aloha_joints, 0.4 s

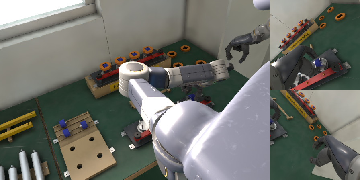R joints 96 72 -78 106 81 -70 -8, 420 -400 153, 0 1 -100, 97 25 0, 34, tips 15 22 125, 24 71 126, 6 71 125, -10 40 66, -21 39 59. L joints -13 83 -100 87 47 -88 104, 412 -141 73, 0 2 -100, -100 2 0, 36, tips 14 -23 124, 23 -74 126, 6 -74 125, -10 -43 56, -22 -42 51. Torso joints 600. Base. Camera -83 385 760, 66 -33 -68, -51 -86 -8
[-0.235, 1.441, -1.751, 1.512, 0.818, -1.540, 1.819, 0.37, 0.014, -0.023, 0.124, 0.023, -0.074, 0.126, 0.006, -0.074, 0.125, -0.010, -0.043, 0.056, -0.022, -0.042, 0.051, 1.683, 1.255, -1.359, 1.857, 1.415, -1.215, -0.148, 0.36, 0.015, 0.022, 0.125, 0.024, 0.071, 0.126, 0.006, 0.071, 0.125, -0.010, 0.040, 0.066, -0.021, 0.039, 0.059, 0.600, 0.000, 0.000, 0.000]

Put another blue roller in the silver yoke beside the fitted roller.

[0.065, 1.511, -1.742, 1.714, 0.842, -1.497, 1.718, 0.45, 0.014, -0.018, 0.124, 0.023, -0.076, 0.126, 0.006, -0.076, 0.125, -0.010, -0.040, 0.064, -0.021, -0.040, 0.057, 1.685, 1.250, -1.366, 1.857, 1.408, -1.211, -0.150, 0.36, 0.015, 0.022, 0.125, 0.024, 0.071, 0.126, 0.006, 0.071, 0.125, -0.010, 0.040, 0.066, -0.021, 0.039, 0.059, 0.602, 0.000, 0.000, 0.000]
